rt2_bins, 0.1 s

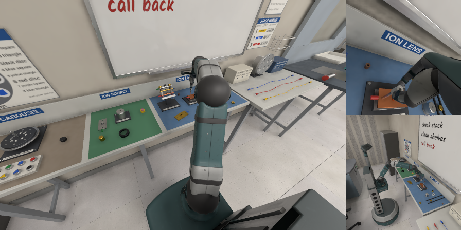R 627 -330 125, 1 3 -100, 83 -56 0, 4, tips 15 31 124, 16 56 126, 7 44 63. Base. Head -27 44. Camera 13 135 566, 64 -33 -69, -46 -89 0

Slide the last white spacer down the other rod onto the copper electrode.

0 128 128 121 128 128 128 255 128 128 128 128 128 128 128 128 128 128 128 128 128 128
